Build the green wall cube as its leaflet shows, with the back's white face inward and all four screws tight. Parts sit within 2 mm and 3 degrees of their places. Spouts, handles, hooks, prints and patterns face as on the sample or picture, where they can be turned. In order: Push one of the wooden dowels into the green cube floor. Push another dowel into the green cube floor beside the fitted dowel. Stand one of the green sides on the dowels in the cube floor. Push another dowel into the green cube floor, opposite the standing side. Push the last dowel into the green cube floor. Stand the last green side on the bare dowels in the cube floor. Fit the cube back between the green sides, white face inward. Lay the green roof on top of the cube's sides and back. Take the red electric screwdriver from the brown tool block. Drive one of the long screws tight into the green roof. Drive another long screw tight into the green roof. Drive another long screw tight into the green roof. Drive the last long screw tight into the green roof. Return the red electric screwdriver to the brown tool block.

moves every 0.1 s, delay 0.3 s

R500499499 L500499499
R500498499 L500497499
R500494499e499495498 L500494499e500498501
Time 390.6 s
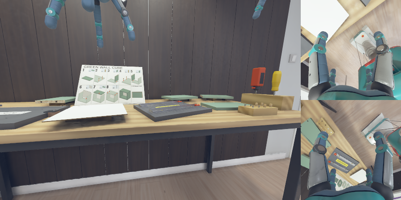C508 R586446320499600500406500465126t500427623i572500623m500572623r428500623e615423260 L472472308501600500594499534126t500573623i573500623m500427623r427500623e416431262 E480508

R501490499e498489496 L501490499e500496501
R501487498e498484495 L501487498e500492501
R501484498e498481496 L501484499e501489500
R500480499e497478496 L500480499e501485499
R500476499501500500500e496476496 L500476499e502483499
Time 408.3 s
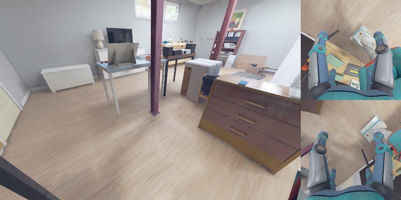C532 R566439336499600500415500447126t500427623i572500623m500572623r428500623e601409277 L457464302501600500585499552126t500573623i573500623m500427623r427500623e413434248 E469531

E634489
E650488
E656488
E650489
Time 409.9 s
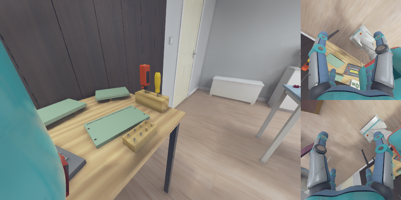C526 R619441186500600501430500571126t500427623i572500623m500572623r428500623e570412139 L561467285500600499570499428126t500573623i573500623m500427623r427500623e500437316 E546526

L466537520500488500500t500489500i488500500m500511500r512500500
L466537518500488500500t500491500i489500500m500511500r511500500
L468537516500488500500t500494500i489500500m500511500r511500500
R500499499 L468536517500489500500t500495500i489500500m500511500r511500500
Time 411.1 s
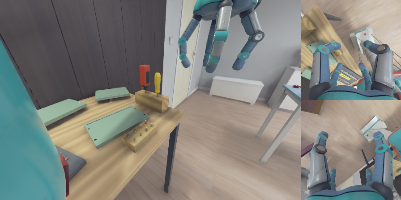C526 R619441186500600501430500571126t500427623i572500623m500572623r428500623e570412139 L526508305501600500593499465071t500546624i538500624m500461624r462500624e467453344 E546526

L467536517500488501500t500487499i488500499m500512499r512500499
L468536517500488500500t500487499i493500499m500507499r507500499
L468536517501489500500t500487500i496500500m500505500r504500500
L468535517501489500500t500495499i491500497m500509497r509500497
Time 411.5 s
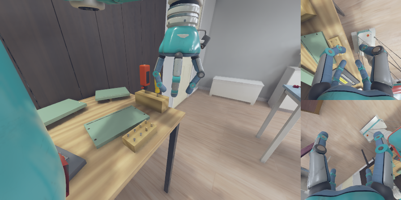C526 R619441186500600501430500571126t500427623i572500623m500572623r428500623e570412139 L513524313500600499598500481043t500533624i523500624m500476624r477500624e452461349 E546526

L470533516500489500500t500482491i471500483m500529483r529500483
L472531515500490500500t500497499i496500498m500504498r504500498
L474529514500491500500t500486493i485500490m500515490r515500490
L476526513500492500500t500505504i511500505m500490504r489500505
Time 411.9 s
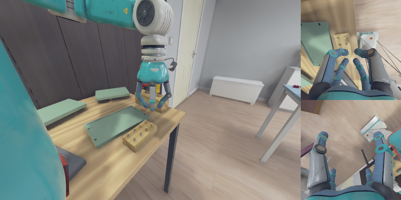C526 R619441186500600501430500571126t500427623i572500623m500572623r428500623e570412139 L499540320500600500600500498021t500520622i514500622m500486622r486500622e437467349 E546526

L486515508m500491505
L495504502t500507504
Lt500503502
hold
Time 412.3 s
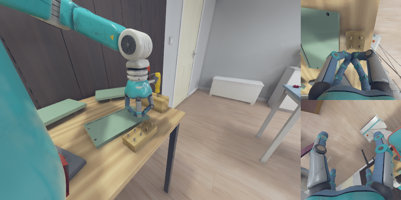C526 R619441186500600501430500571126t500427623i572500623m500572623r428500623e570412139 L489552326500600500599500511009t500512620i509500620m500490620r491500620e426471348 E546526

Lm500499500
hold
L500498500500499500500
L500497500
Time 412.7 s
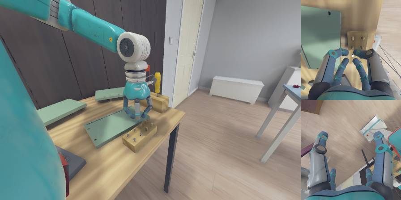C526 R619441186500600501430500571126t500427623i572500623m500572623r428500623e570412139 L489552326500600500599500511020t500517623i516500623m500484623r484500623e424472347 E546526

hold
hold
hold
L502508499
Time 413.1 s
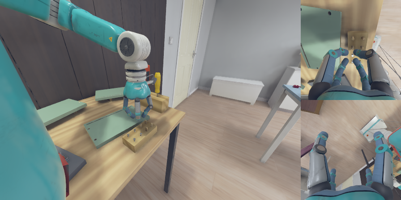C526 R619441186500600501430500571126t500427623i572500623m500572623r428500623e570412139 L489552326500600500599500512021t500517623i517500623m500483623r483500623e424472347 E546526

L503516499e510509502
L503518499
L503515500501500500500
L501514499
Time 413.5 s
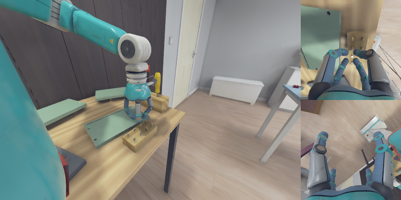C526 R619441186500600501430500571126t500427623i572500623m500572623r428500623e570412139 L489555326500600500599500512021t500517623i517500623m500483623r483500623e425472348 E546526

L500511499
L500506499
hold
hold
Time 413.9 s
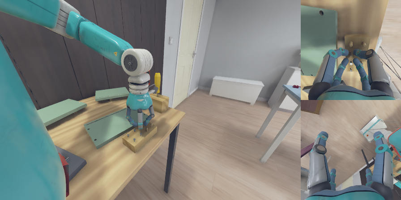C526 R619442186500600501430500571126t500427623i572500623m500572623r428500623e570412139 L490562326500600500599500512021t500517623i517500623m500483623r483500623e428477348 E546526

hold
hold
hold
Lt500495500i496500500m500505500r504500500
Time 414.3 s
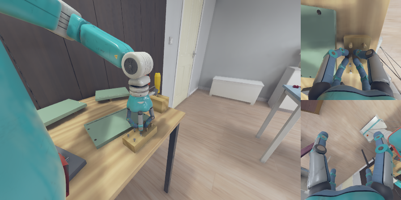C526 R619441186500600501430500571126t500427623i572500623m500572623r428500623e570412139 L490563326500600500599500512021t500517623i517500623m500483623r483500623e429478348 E546526

hold
Lt500495500i496500500m500505500r504500500
Lt500495500i495500500m500506500r505500500
Lt500495500m500506500
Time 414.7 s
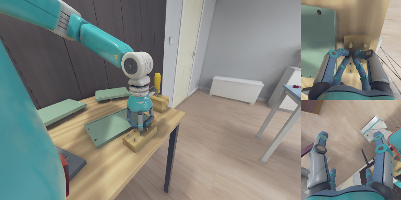C526 R619441186500600501430500571126t500427623i572500623m500572623r428500623e570412139 L490563326500600500599500512017t500515623i515500623m500485623r485500623e429478348 E546526

Lt500495500i495500500m500506500r505500500
Lt500498500i495500500m500503499r505500500
Lt500500499i499500500m500501499r505500500
Lt500495498i496500498m500507497r504500498
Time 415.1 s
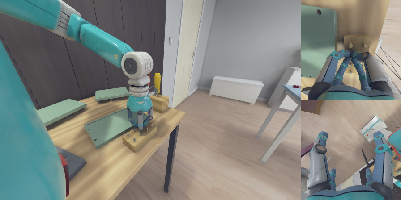C526 R619441186500600501430500571126t500427623i572500623m500572623r428500623e570412139 L490563326500600500599500512006t500509624i511500623m500490624r490500623e429478348 E546526

Lt500490495i489500493m500514493r510500493
Lt500486493i482500489m500520489r516500489
Lt500486492i481500488m500521487r517500489
L500496500
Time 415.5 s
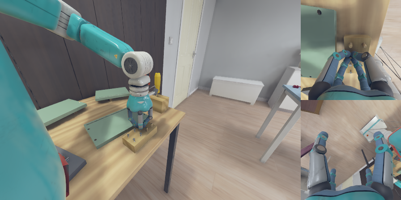C526 R619441186500600501430500571126t500427623i572500623m500572623r428500623e570412139 L490563326500600500599500512004t500508624i510500624m500491624r492500624e429478348 E546526

L500491500
L500487500
L500485500
L500482500
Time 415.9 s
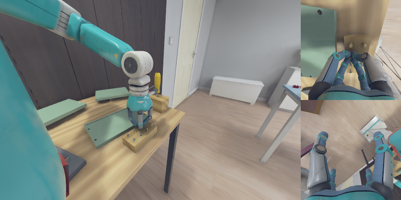C526 R619441186500600501430500571126t500427623i572500623m500572623r428500623e570412139 L490562326500600500599500512002t500507624i509500623m500492624r493500622e429478348 E546526

L500477500
L499480499
L500489499
hold
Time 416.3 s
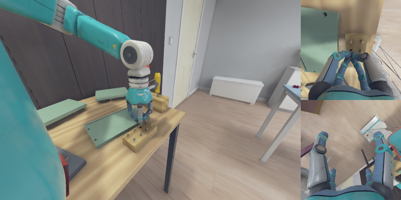C526 R619441186500600501430500571126t500427623i572500623m500572623r428500623e570412139 L490555326500600500599500511002t500507624i509500623m500492624r493500622e427474348 E546526

hold
L500496506500492500500
L500494511500484500500
L499493513500481500500
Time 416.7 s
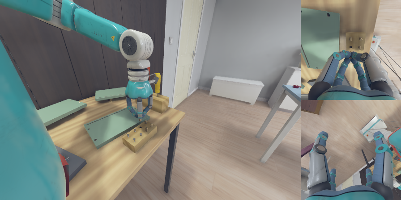C526 R619441186500600501430500571126t500427623i572500623m500572623r428500623e570412139 L490551326500600500599500511002t500507624i509500623m500492624r493500622e426472348 E546526

L500494512500481500500
L500495512500481500500e497495499
L500496513500480500500e498495499
L500496513500481500500
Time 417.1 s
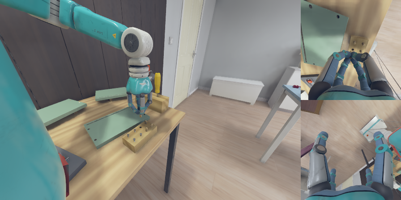C526 R619441186500600501430500571126t500427623i572500623m500572623r428500623e570412139 L490549330500600500594500533002t500507624i509500623m500492624r493500622e425471347 E546526

L500497513501481500500
L499499512501481500500
L499500512500480500500
L500501512500481500500
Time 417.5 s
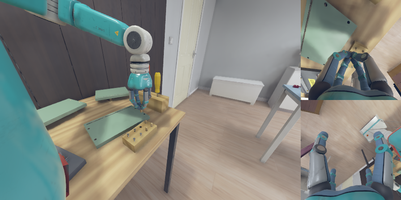C526 R619441186500600501430500571126t500427623i572500623m500572623r428500623e570412139 L491548336500600500581500558002t500507624i509500623m500492624r493500622e424469347 E546526

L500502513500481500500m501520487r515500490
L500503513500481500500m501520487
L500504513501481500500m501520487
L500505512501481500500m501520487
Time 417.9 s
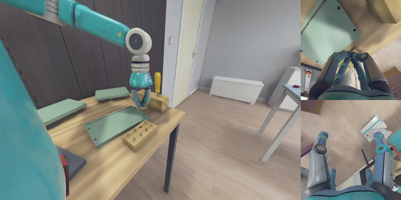C526 R619441186500600501430500571126t500427623i572500623m500572623r428500623e570412139 L491549341500600500561500579002t500507624i509500623m500492624r493500622e423469347 E546526

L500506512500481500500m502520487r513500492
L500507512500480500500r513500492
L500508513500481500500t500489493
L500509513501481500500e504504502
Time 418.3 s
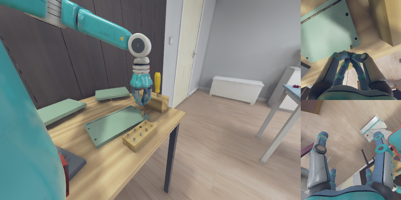C526 R619441186500600501430500571126t500427623i572500623m500572623r428500623e570412139 L491551347500600500536500593000t500505622i507500622m500494622r496500620e423470347 E546526

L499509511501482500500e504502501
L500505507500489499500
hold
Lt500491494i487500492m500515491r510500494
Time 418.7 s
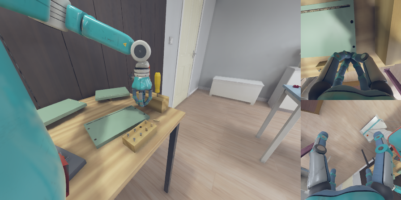C526 R619441186500600501430500571126t500427623i572500623m500572623r428500623e570412139 L491555352500600500508500600000t500506623i507500622m500494623r495500621e424472347 E546526

Lt500498499i497500499m500505498r501500500
Lm500504498r500500499
Lt500502499i501500499m500500498r496500500
L499497499t500510499i508500499m500491499r489500501
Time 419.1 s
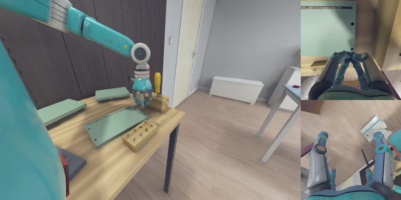C526 R619441186500600501430500571126t500427623i572500623m500572623r428500623e570412139 L491556354501600500501500600000t500506623i507500622m500494623r495500621e425473348 E546526

L500491498500502500500t500515500i513500500m500485500r485500502
L501486497500506500500r487500502
L501489495500511500500
L501494493500515500500t500502500
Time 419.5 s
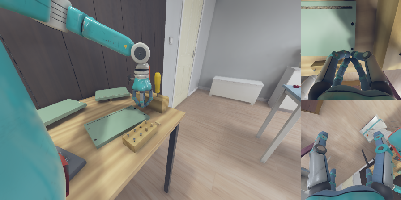C526 R619441186500600501430500571126t500427623i572500623m500572623r428500623e570412139 L491556353501600500502500600010t500513623i512500622m500489622r488500622e424473347 E546526

L502496491500518500500
L504495490500519500500t500499500m500500499r501500500
L504494489500518500500m500501500r501500500
L504493488500518500500
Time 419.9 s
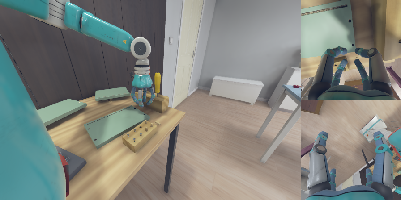C526 R619441186500600501430500571126t500427623i572500623m500572623r428500623e570412139 L491552351500600500520500598031t500522623i521500623m500478623r478500623e424471347 E546526

L505493489500518500500
L506493489500518500500
L506493489500518500500
L506493489500518500500
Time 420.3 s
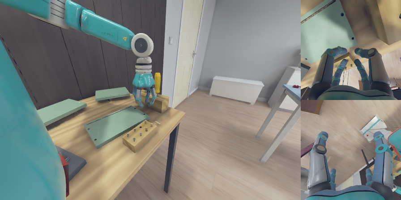C526 R619441186500600501430500571126t500427623i572500623m500572623r428500623e570412139 L493550347500600500546500589030t500521623i522500623m500478623r479500623e425471348 E546526

L506494489500518500500
L506495490500517500500
L507497492500517500500
L507499493499518500500e511499501
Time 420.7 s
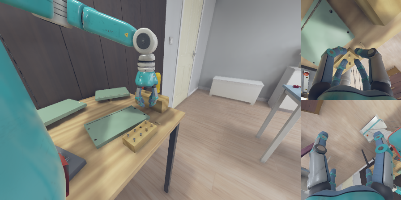C526 R619441186500600501430500571126t500427623i572500623m500572623r428500623e570412139 L496548342500600500568500573030t500521623i522500623m500479623r479500623e427470348 E546526

L507501494499518500500
L507502495500518500500
L508505497500518500500
L508509500500518500500
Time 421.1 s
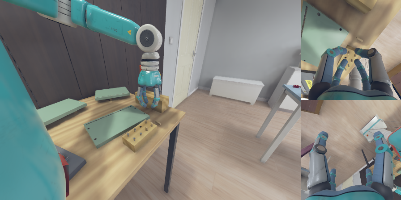C526 R619440186500600501430500571126t500427623i572500623m500572623r428500623e570411139 L499546339500600500585500553030t500521623i522500623m500479623r479500623e430469349 E546526

L507513502500518500500
L507516504500518500500
L507520506500518500500
L507521507500517500500
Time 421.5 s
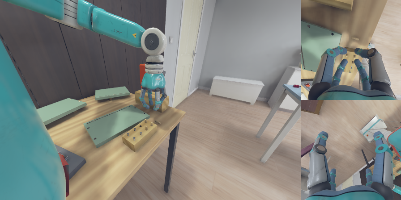C526 R619440186500600501430500571126t500427623i572500623m500572623r428500623e570411140 L503549338500600500596500529029t500521623i522500623m500479623r479500623e434471349 E546526

L504513505500510500500
hold
hold
hold
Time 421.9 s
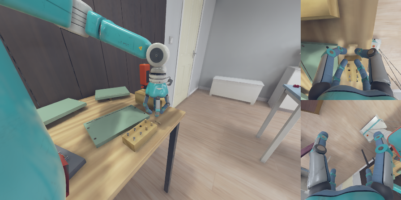C526 R619440186500600501430500571126t500427623i572500623m500572623r428500623e570411139 L506558340499600500600501504029t500521623i522500623m500479623r479500623e439476350 E546526

L502507499
L504515499500501500500
L504519499
L504518500
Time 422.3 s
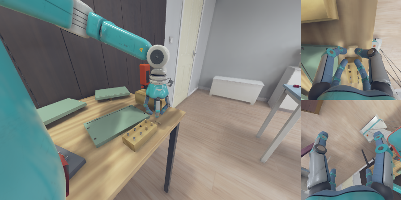C526 R619440186500600501430500571126t500427623i572500623m500572623r428500623e570411140 L506558341500600500600500503029t500521623i522500623m500479623r479500623e439477350 E546526

L502513499
L500508499
L500505500
L500504500
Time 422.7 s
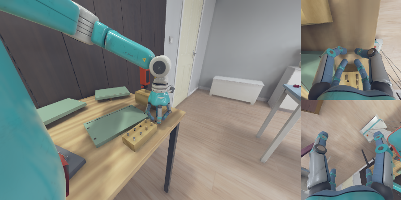C526 R619440186500600501430500571126t500427623i572500623m500572623r428500623e570411139 L508567341500600500600500502029t500521623i522500623m500479623r479500623e442482350 E546526

L500502500
hold
hold
Lt500496500i496500500m500505500r504500500
